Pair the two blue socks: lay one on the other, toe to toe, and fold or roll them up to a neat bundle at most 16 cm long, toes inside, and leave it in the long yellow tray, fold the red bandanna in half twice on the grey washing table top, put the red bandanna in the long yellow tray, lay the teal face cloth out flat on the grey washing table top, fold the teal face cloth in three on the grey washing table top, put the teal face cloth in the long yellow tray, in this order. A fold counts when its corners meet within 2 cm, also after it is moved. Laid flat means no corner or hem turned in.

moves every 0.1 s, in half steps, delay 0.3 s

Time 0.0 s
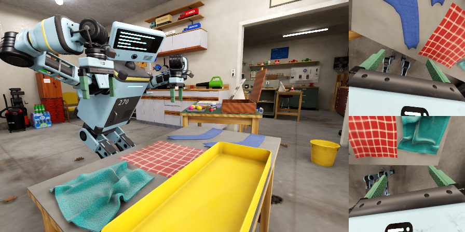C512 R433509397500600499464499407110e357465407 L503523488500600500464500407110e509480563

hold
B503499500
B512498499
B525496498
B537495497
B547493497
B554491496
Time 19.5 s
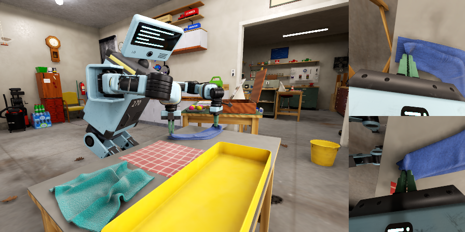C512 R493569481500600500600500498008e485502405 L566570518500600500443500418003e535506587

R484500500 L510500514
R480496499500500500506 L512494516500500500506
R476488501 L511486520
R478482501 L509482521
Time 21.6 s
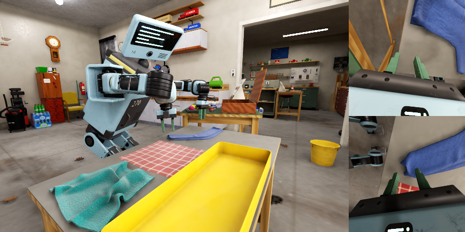C512 R490566481509600500600491499043e486500405 L546561539495600493443491418039e526502617

L497500475500524498506
L494500455501542496500
L494502441501558496503
L494502430501568496500
L492502426499572496504e524498429
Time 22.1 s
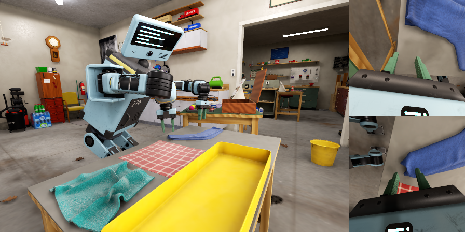C512 R490566481509600500600491499043e486500405 L546561536495600494433492426045e527502614

L492504426499572496500e522492426
L492506426501572494504e519498424
L492508426501574496500e513506421
L494508424501574496500e509502420
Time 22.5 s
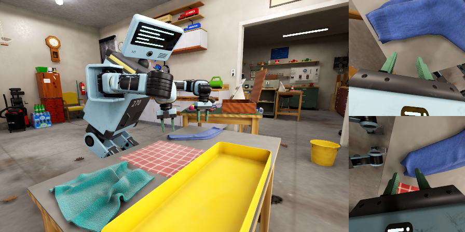C512 R490566481509600500600491499043e486500405 L544561521495600496405494468052e533503600

L492512426500572498500e505504418
L492512426500572498500e501506417
L492514426500572498500e497504421
L492516426502572498503e493502420
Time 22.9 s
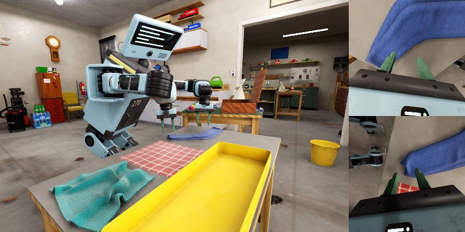C512 R490566481509600500600491499043e486500405 L543563504496600499403497523056e536503583

L494516428502570498500
L493514434500564500500
L494510453500548500500
L498506471500530500500
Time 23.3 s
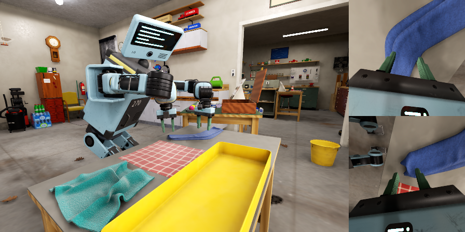C512 R490566481509600500600491499043e486500405 L541567488497600502428496570059e536503565

L500504486500516500500
L499502494
L500500498498502498500
hold
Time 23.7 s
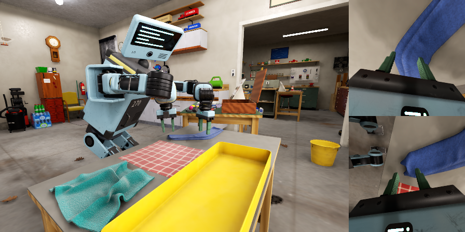C512 R490566481509600500600491499043e486500405 L541569479498600504454496589059e533505553

L500500500500500500500
hold
L500502500
L504508503
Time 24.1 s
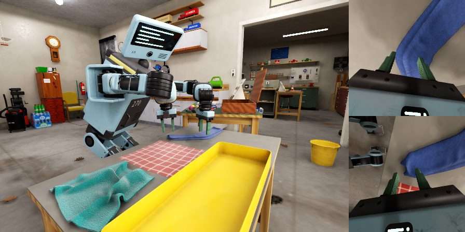C512 R490566481509600500600491499043e486500405 L541569478499600503455497589059e533505553

L505516505
L509524505
L509528505
L507524505
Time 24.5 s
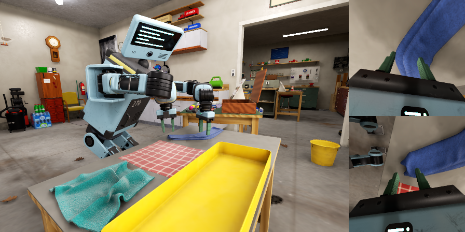C512 R490566481509600500600491499043e486500405 L541570479498600503455496589059e533506553

L504516503
L502508500
hold
hold
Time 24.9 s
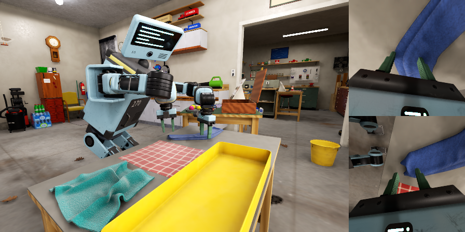C512 R490566481509600500600491499043e486500405 L543575480498600503455496589059e532508553

L500502500
hold
L500504500
hold
L500504498500500500494
L503504496
L503504494500500500491
L503504494
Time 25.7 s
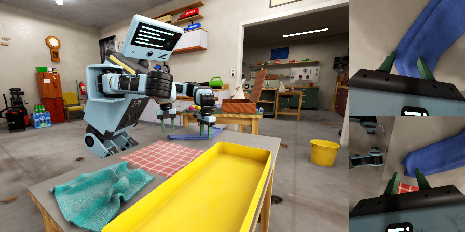C512 R490566481509600500600491499043e486500405 L543576480498600504455496589059e532509553

L503504494498500500495
L503506492
L503506492500500500494
L503504492
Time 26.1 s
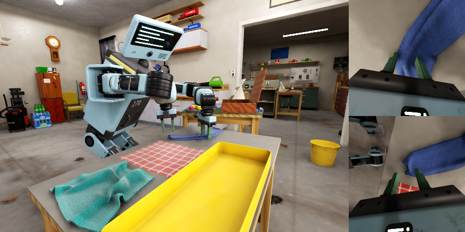C512 R490566481509600500600491499043e486500405 L543576479498600504455496589042e532509552

hold
hold
hold
hold
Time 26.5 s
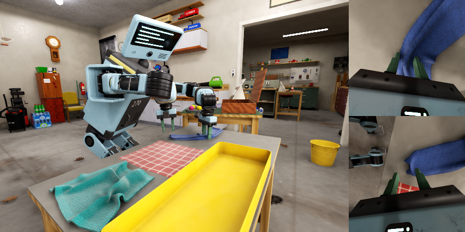C512 R490566481509600500600491499043e486500405 L544576478498600504455495589037e531509550

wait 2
L500496498498500500500
L500484500
L501470504498494500500
L502460514498484500500
L501462535498466500500
L502470555498448500500
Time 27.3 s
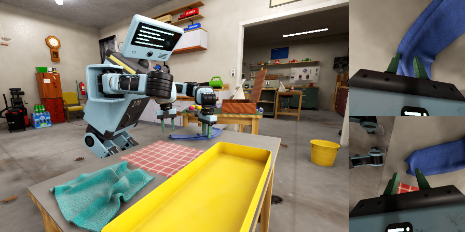C512 R490566481509600500600491499043e486500405 L544574478498600503455496589036e532509551

L504478569498434500500e516488575
L504482575498428502503e512488585
L503486577498426502500e508494586
L503488579497424504500e502500585
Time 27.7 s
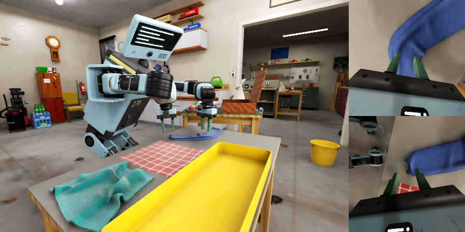C512 R490566481509600500600491499043e486500405 L544566487498600501430498572036e534506560

L505490577499424504500e499496583
L505492577499424504500
L503496579499424504500
L503494579499424506500
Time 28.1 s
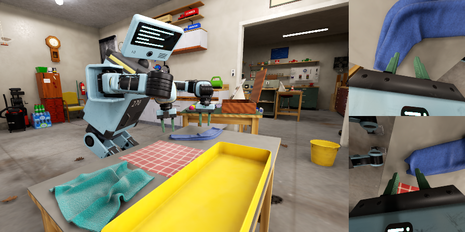C512 R490566481509600500600491499043e486500405 L545563504497600498403498523039e536504579

L503498577499424506500
L503500577499426506500e475498577
L504502575501428506500e474494571
L502500569501434506500
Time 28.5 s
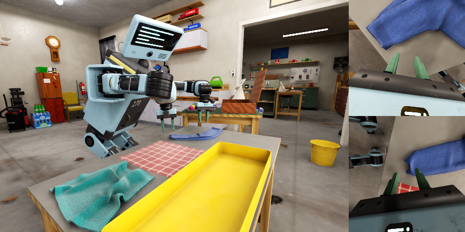C512 R490566481509600500600491499043e486500405 L546562521496600495406495467039e534504597

L503500551499450506500
L502500531499470504500
L502500514500484500500
L501500506500494500500
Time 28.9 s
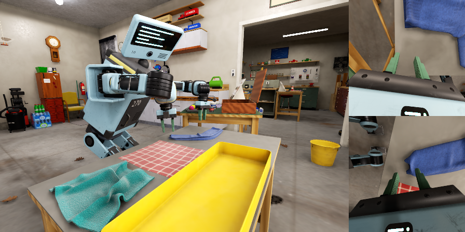C512 R490566481509600500600491499043e486500405 L546562536496600493435492425039e528504613

hold
hold
hold
R514516502500502500500
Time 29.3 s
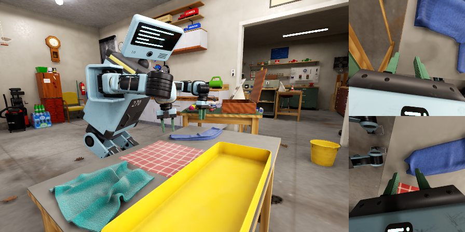C512 R490566481509600500600491499043e486500405 L546562539495600492443491418039e525504617

R528530502500506500500
R528534502500506500500
R520528501500506500500
R510520501
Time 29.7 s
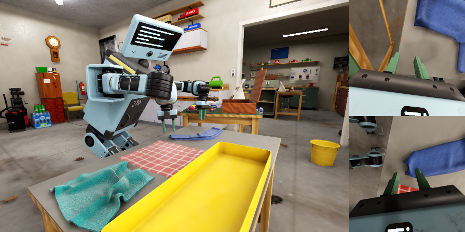C512 R492568482509600500600491498043e486501406 L546562539495600492443491418039e525504617

R504512501
R500506500
hold
R500500500500500500497
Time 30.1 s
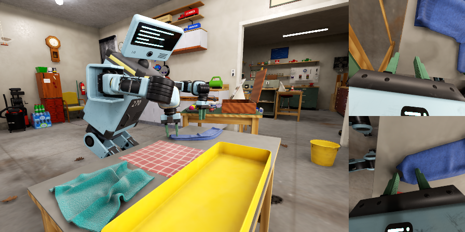C512 R495574482508600499599492494043e486505407 L546562539495600492443491419039e525504617

hold
hold
hold
hold
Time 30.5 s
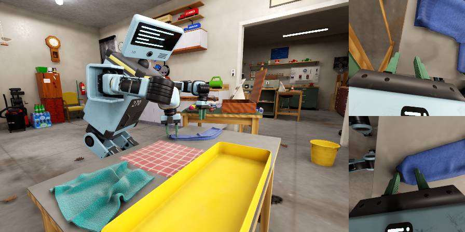C512 R495574482509600499599491494040e486505407 L546562539495600492443491419039e525504617

R500502500
R500504500
R500506500
R500506500
R500506500500500500503
hold
R500506500500500500490
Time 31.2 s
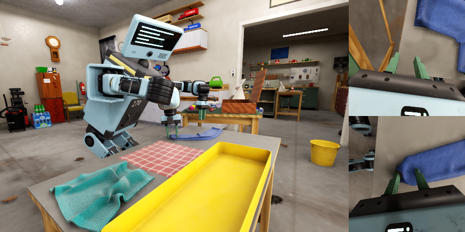C512 R496575482509600499599491494040e486506407 L546562539495600492443491419039e525504617

R504506499
R506504499500500500490
R510504499500500500490
R512504500500500500490
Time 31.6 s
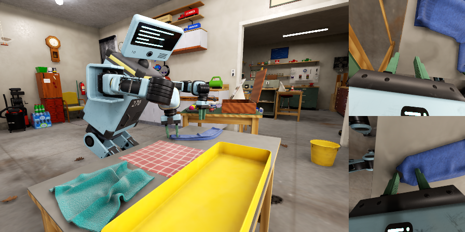C512 R496575482509600499599491494041e486506407 L546562539495600492443491419039e525504617

R510504497500500500490
R512504498500500500490
R512504498500500502493
R510504499500500502494
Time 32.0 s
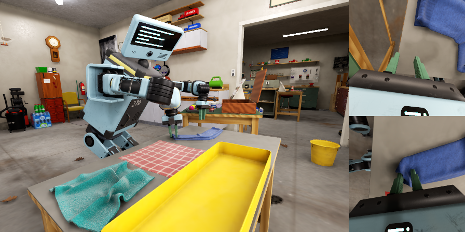C512 R497575482509600499599491494021e486506407 L546562539495600492443491419039e525504617

R506506499
R506506499
hold
R502506498500500500490
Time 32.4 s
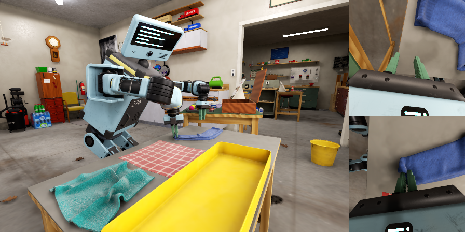C512 R500575482509600499599491494006e486505407 L546562539495600492443491419039e525504617

hold
hold
R504492499500498500500
R508474499500494500500
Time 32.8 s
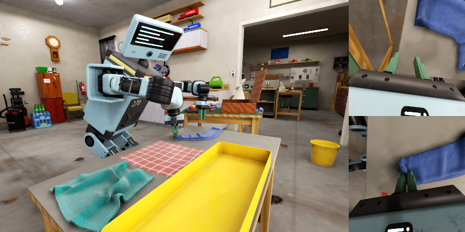C512 R500575482509600499599491494005e486505407 L546562539495600492443491419039e525504617

R520450503500488502500
R531434506499482504500
R549430513501480504500
R563436515502478502500
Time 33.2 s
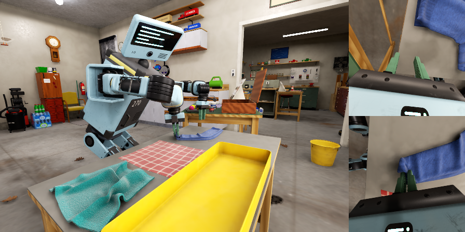C512 R502571482508600500600492497005e486504407 L546562539495600492443491419039e525504617

R576450517500478502500
R582464518500478502500e521476535
R588480520500478502500e526484546
R590494521500478502500
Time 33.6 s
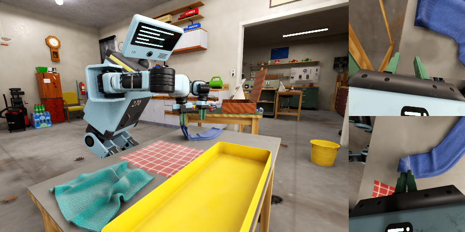C512 R513557484506600501599494513005e488496409 L546562539495600492443491419039e525504617

R588512520500478502500
R586526518500478502500
R578544517498478500500
R567558515498476500507
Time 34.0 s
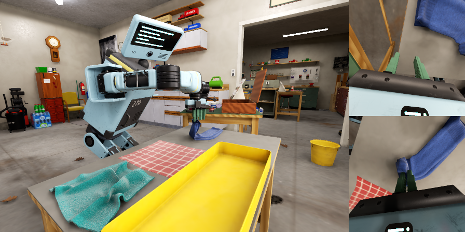C512 R532553489503600501596497529005e494493419 L546562539495600492443491419039e525504617

R551566513498478500500
R535564507500482500510e509530538
R520548503500486500505
R512528504500492500503
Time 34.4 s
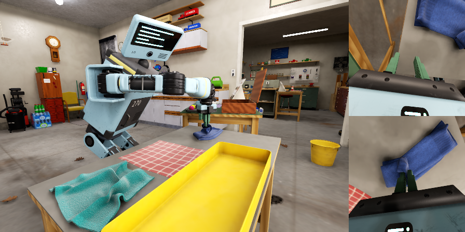C512 R546561492501600501590499543006e499499431 L546562539495600492443491419039e525504617

R509508505501498496500
R511494506503500494507
R519478511506500489500
R524464514510502483500
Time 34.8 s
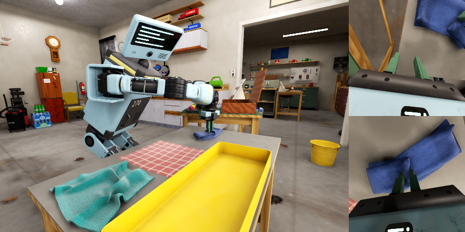C512 R552572494500600501585500552019e500504438 L546562539495600492443491419039e525504617

R516452504510506485500
R499446490508514489508
R474458466503532496500 L507502491
R453474443501546504508e477476432 L519504480
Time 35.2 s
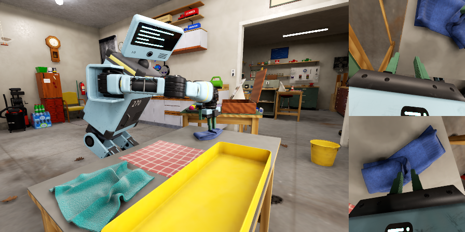C512 R556566496509599506586489551022e500503437 L546562539495600492443491419039e525504617

R438490427501556508500e469482421 L535508467
R432498420501562508508e461490418 L549510454500498500500
R428502419501564508500e455496417 L556512447
R428502419501564508507e451496420 L558512444
